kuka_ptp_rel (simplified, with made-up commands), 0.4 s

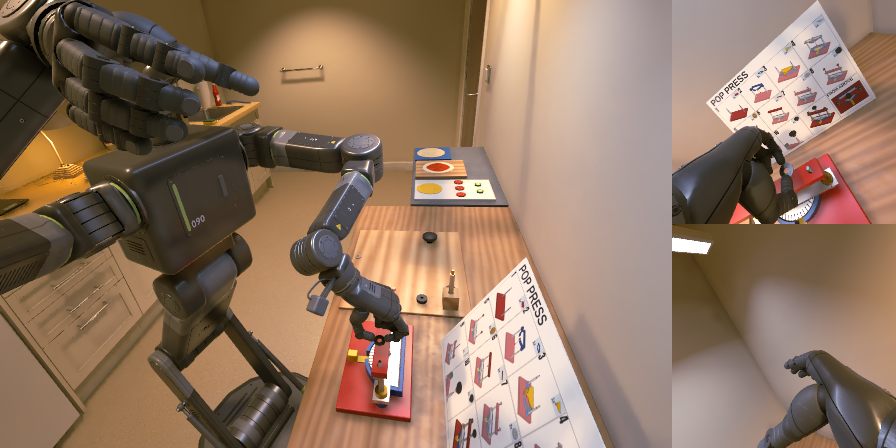R joints 116 54 -62 111 -132 96 -59, 491 -273 686, 85 35 -39, 45 -88 18, 96, tips 15 -12 123, 21 106 124, 4 106 125, -13 107 122, -28 104 102. L joints 88 6 -101 91 52 -91 108, 490 -32 175, 0 0 -100, -94 -35 0, 8, tips 18 -31 107, 19 -62 108, 6 -45 64, -10 -42 57, -22 -41 52. Torso joints 384. Base. Camera 693 -460 716, -47 73 -50, 87 49 -10

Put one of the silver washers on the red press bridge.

R: PTP_REL {A1 0.35, A2 -0.32, A3 0.07, A4 -0.43, A5 0.10, A6 0.18, A7 -0.26}
L: PTP_REL {A1 -1.35, A2 -1.87, A3 -1.20, A4 -2.70, A5 -1.22, A6 2.68, A7 -1.25}
L: GRIP(0.0)
SET_torso({t1 -2.8})
